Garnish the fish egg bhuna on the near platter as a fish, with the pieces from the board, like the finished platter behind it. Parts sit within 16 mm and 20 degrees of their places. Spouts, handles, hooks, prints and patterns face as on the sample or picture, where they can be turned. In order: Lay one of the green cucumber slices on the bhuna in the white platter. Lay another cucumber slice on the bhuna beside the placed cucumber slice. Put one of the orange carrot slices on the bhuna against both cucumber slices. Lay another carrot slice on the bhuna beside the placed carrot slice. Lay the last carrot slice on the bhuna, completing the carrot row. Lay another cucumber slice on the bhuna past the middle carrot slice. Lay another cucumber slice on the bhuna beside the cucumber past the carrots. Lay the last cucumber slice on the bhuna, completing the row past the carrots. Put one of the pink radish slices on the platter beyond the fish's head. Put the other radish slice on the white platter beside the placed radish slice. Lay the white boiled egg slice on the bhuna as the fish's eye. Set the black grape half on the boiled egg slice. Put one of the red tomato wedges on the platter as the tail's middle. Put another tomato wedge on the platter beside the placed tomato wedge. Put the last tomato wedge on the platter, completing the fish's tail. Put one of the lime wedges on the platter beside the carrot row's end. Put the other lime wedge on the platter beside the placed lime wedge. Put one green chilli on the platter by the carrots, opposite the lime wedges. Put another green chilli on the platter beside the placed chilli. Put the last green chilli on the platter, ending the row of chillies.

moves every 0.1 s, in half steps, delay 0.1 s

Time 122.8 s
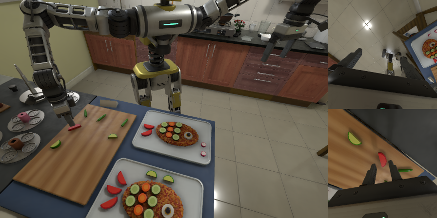C543 R404630362500600500447500585035e380539420 L618565401500600500409500458110e616505473

R500504500
hold
R500500500
R500502500
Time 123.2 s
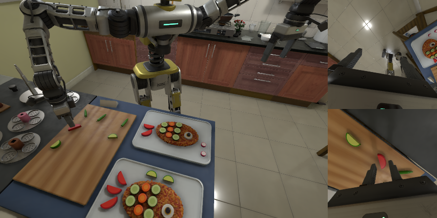C543 R403632362500600500447500585035e380539419 L618565401500600500409500458110e616505473

R500522500
R500542500
R500538500
R500524500
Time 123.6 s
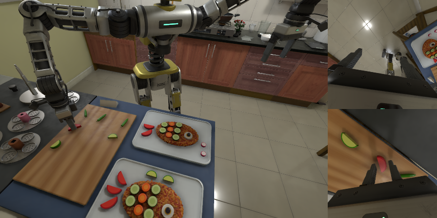C543 R403637362500600500447500585035e381540417 L618565401500600500409500458110e616505473

hold
R500502500
R500500500500498500484
hold
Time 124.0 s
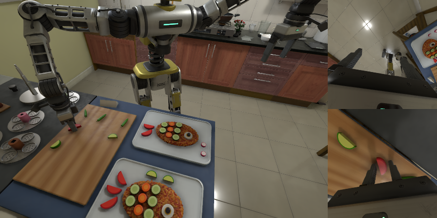C543 R403639362500600500446500584035e381541415 L618565401500600500409500458110e616505473

R500500500500500500500
hold
hold
hold
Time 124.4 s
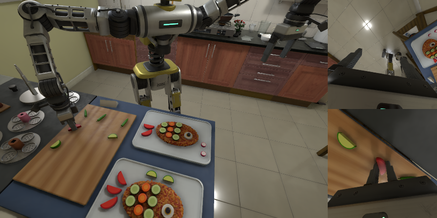C543 R403639362500600500446500584020e381541415 L618565401500600500409500458110e616505473

R500498500
R500488500e497504510
R500476500
R500462500
R500456500
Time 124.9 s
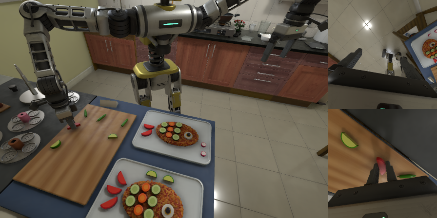C543 R403636362500600500446500584020e381541417 L618565401500600500409500458110e616504473

R500472500
R500490500
hold
hold
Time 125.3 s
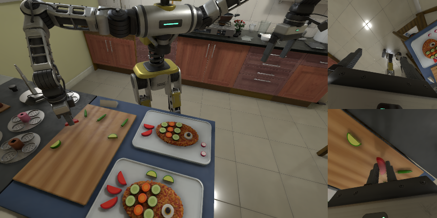C543 R403631362500600500446500584020e380539420 L618566401500600500409500458110e616504473

R519492504500484500500
R539482505500466500500
R559476509500458500500
R574476511500458500500
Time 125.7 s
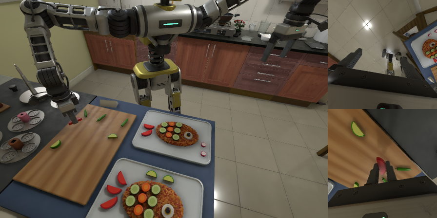C543 R409628362500600500433500574020e380539420 L618565401500600500409500458110e616504473

R586484514500458500500
R596494515502456500500
R600498514502456500500
R600500514500458500500
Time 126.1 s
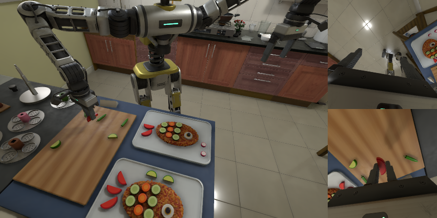C543 R428625365500600500413500549020e381540414 L618565401500600500409500458110e616504473

R601500516500458500500
R601500516500458500500
R601500516500458500500
R600500514500458498500
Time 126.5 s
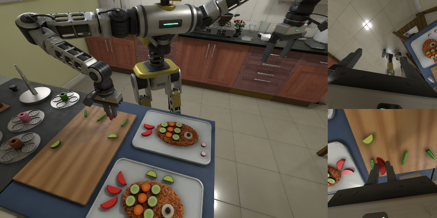C543 R450625369499600500402499519020e387547399 L618565401500600500409500458110e616504473

R599500516500458498500e561530418
R598500514500458500500
R598504514500456500500
R598510514502456500500
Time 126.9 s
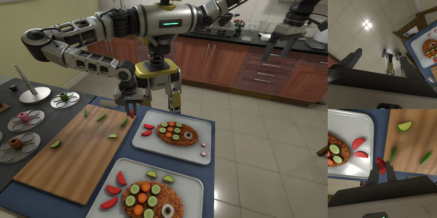C543 R472625372500600500401500487020e400554381 L618565401500600500409500458110e616504473

R588520514500458498500
R574534511500458498500
R552544510500460500500
R531546506500466500500
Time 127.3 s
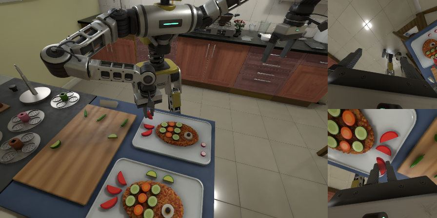C543 R490631375500600500410500456020e418561368 L618565401500600500409500458110e616504473

R514542502500480500500
R504534500
R500522500
R500514500500500498505
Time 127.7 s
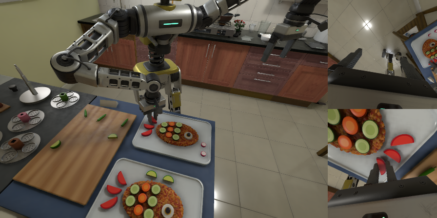C543 R493639375499600500417500445020e424566366 L618565401500600500409500458110e616504473

hold
hold
hold
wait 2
R500490500
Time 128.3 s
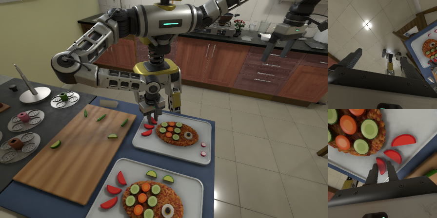C543 R493640375500600500417500445025e423567367 L618565401500600500409500458110e616504473

R498478498500502500500
R496466497500518500500
R491460495500536500508
R478456487500554500500
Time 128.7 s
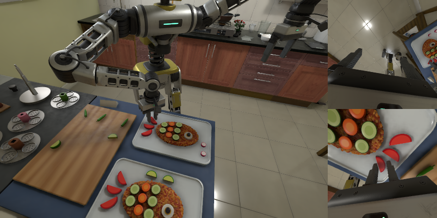C543 R492636375500600500414500449025e422565367 L618565401500600500409500458110e616504473

R465456478500570500500
R450464472500576500500
R442474467500576500500
R437486463500576502500
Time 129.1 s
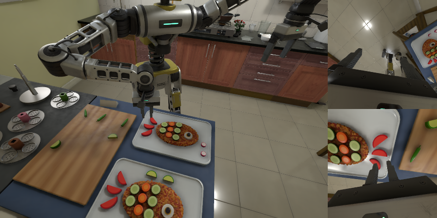C543 R485627371500600500400500495025e414561370 L618566401500600500409500458110e616504473

R437494461500576502500
R435500462500576500500
R435502462500574500500
R435504462500574500500
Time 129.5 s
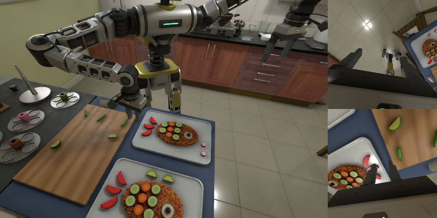C543 R471625362500600500414500550033e402557378 L618566401500600500409500458110e616504473

R437508461500576500500
R439512465500576500500
R446514468500572500500
R459518477500560500500
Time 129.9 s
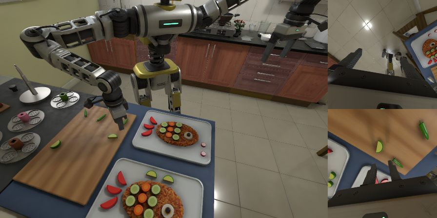C543 R457627354500600500455500589033e395553386 L618565401500600500409500458110e616504473

R472520483500546500500
R485520492500528500500
R494514497498514500500
R498506498498506500500
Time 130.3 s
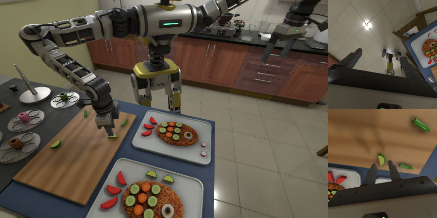C543 R451631350500600501489499599033e393553388 L618565401500600500409500458110e616504473

hold
R500500500
hold
R500504500
R500524500
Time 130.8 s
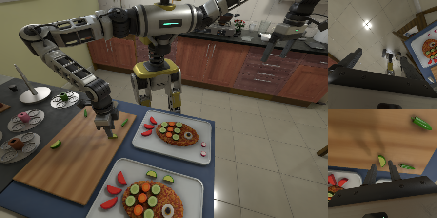C543 R450631350500600500492500600033e393553388 L618565401500600500409500458110e616504473

R500542500
R502538500
R502524502e507502491
R500510500
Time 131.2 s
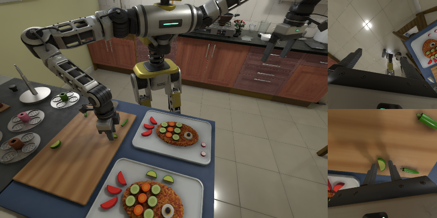C543 R450638350500600500492500600033e395555387 L618565401500600500409500458110e616504473

R500502498500500500500
hold
R500500500500500500484
hold
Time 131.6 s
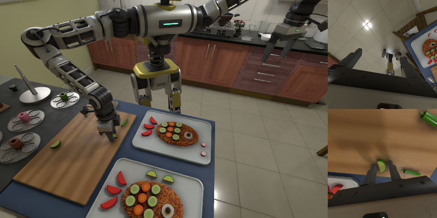C543 R450640350500600500492500600033e395555386 L618565401500600500409500458110e616504473

hold
hold
R500498502
R500486502
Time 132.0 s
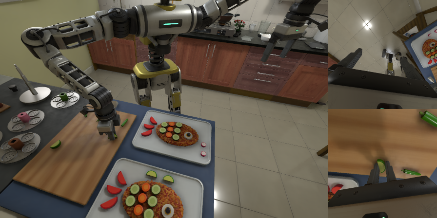C543 R450639350500600500492500600018e395555386 L618565401500600500409500458110e616504473

R500474500
R500462498
R500458500
R500472500
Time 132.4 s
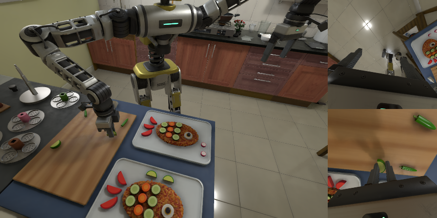C543 R450633350500600500492500600018e394553387 L618565401500600500409500458110e616504473

R500490500
hold
hold
R519490508500504500500
R538480518500510500500
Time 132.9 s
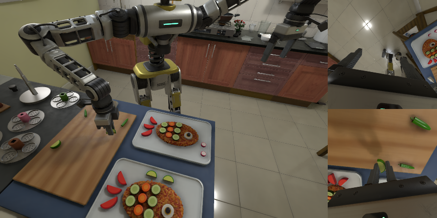C543 R450631350500600500492500600018e393552388 L618565401500600500409500458110e616504473

R559474525500512500500
R576476531500512500500
R589484538500512500500
R598494543502512500500e564522442
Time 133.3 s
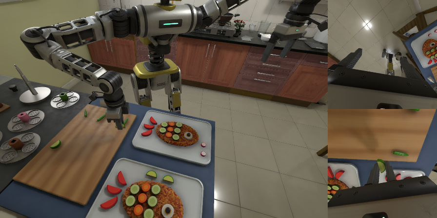C543 R463626355500600500500500600018e398554383 L618565401500600500409500458110e616504473

R602500544502510500500
R602500544500512500500
R602500544500512500500
R600500544500512500500
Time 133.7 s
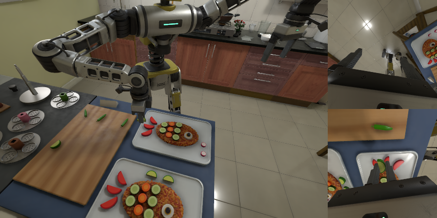C543 R484625365500600500508500600018e413560370 L618565401500600500409500458110e616504473

R600502544500512500500
R600506542500512500500
R591518539500512500500
R579532535500512498500
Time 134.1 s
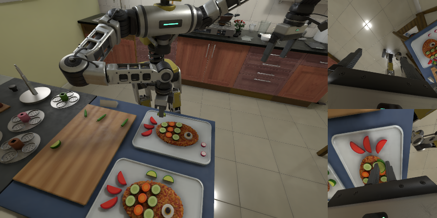C543 R506626374499600500517500599018e435567362 L618565401500600500409500458110e616504473

R555544526500510498500
R534548514500510500500
R517544506
R506534501500502498500
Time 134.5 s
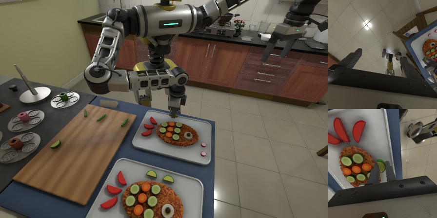C543 R519634380499600500525500597018e450574362 L618565401500600500409500458110e616504473

R500524500
R498516500500500500505
R500508500
hold
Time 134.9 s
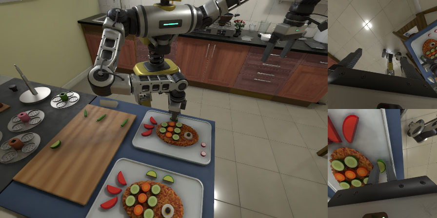C543 R520640380500600500526500597023e450577363 L618565401500600500409500458110e616504473

R500500500
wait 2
R500486500
R498470500500502500500
R489454495500516500500
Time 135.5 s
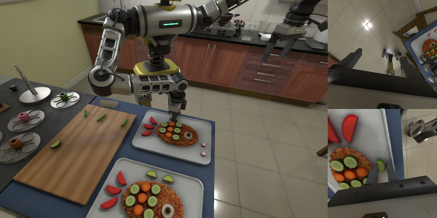C543 R520639380500600500526500597023e450577363 L618566401500600500409500458110e616504473

R475446491500528500510e473472491
R452448484500534500500
R431458476500536500500
R414474470500536500500
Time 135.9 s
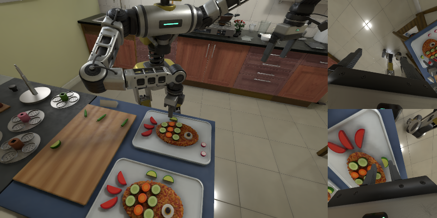C543 R514629378500600500543500590033e444571362 L618565401500600500409500458110e616504473

R405488465500534500500
R401498466502534500500
R401500466500536502500
R399500466500536502500
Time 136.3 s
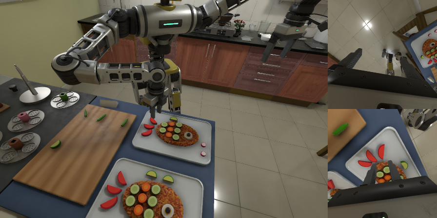C543 R494625371501600500565499576033e422566367 L618566401500600500409500458110e616504473

R401500466500534500500
R401500466500534500500
R401500466500536500500
R399500464500536502500
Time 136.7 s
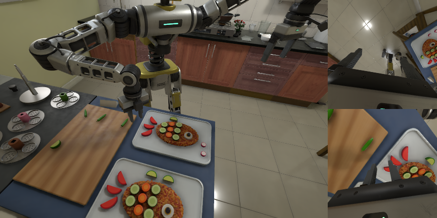C543 R473625364500600500583499556033e403559379 L618565401500600500409500458110e616504473

R399502466500534502500
R401500466500534500500
R401500466500534500500
R401500466500536500500
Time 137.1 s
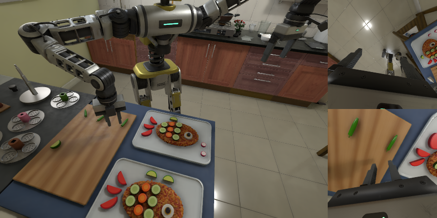C543 R451625356500600500595500532033e391551392 L618565401500600500409500458110e616504473

R401500466500536500500
R401500466500536502500
R401500464500534502500
R399502466500534500500
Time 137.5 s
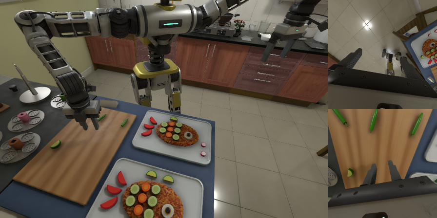C543 R429625349500600501600500505033e386545400 L618565401500600500409500458110e616504473

R401504466498534500500e492496515
R408508469498536502500e497504506
R418512470500536500500
R433520476500534500500
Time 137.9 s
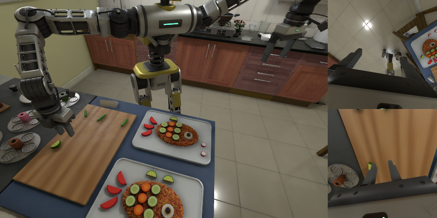C543 R408626341500600500598500479033e384543404 L618565401500600500409500458110e616504473

R452524484500532502500
R473522491500524502500
R489516495498514500500
R498508498
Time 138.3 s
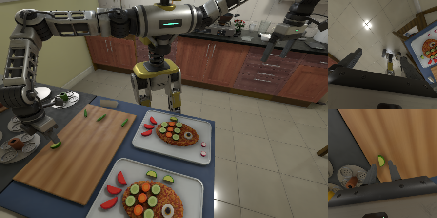C543 R397630337500600501590500457033e385545401 L618565401500600500409500458110e616504473

R500502500500502500500
hold
hold
hold
R500524500
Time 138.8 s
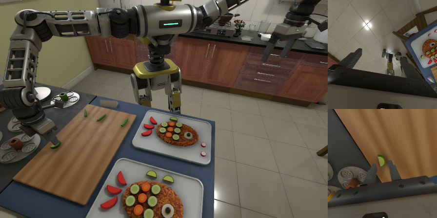C543 R396631337500600500589500454033e385545401 L618565401500600500409500458110e616504473

R500544500
R500540500
R500524500
hold
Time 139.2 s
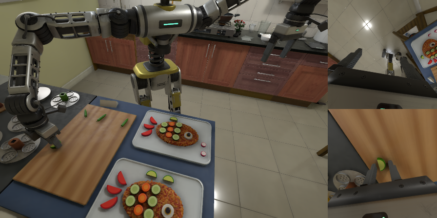C543 R396638337500600500589500454033e387547399 L618565401500600500409500458110e616504473

hold
hold
R500500500500500500484
hold
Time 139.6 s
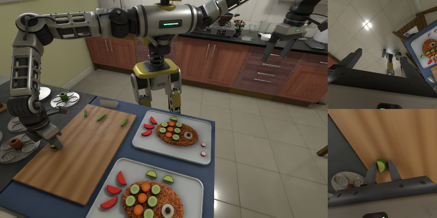C543 R396639337500600500589500455033e387547398 L618565401500600500409500458110e616504473

hold
hold
R500494500
R500482500
R498468500
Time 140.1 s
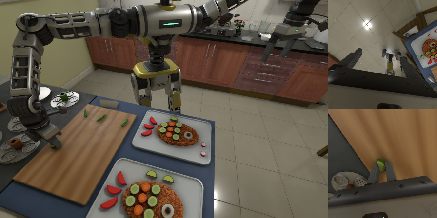C543 R396639337500600500589500455019e387547398 L618565401500600500409500458110e616504473

R500458500
R500462500
hold
hold
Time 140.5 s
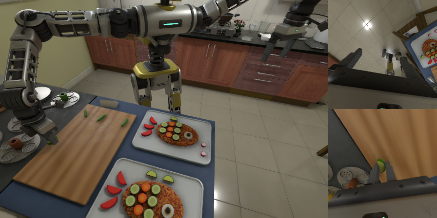C543 R396631337500600500589500455018e385545401 L618565401500600500409500458110e616504473

hold
R500500500
R504498502500498500500
R519490506500486500500
R539480509500472500500
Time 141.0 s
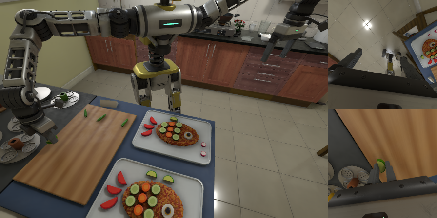C543 R396631337500600500589500455019e385545401 L618565401500600500409500458110e616504473

R560474517500466500500
R575474521500466500500
R590484525500468500500
R600494528500468500500
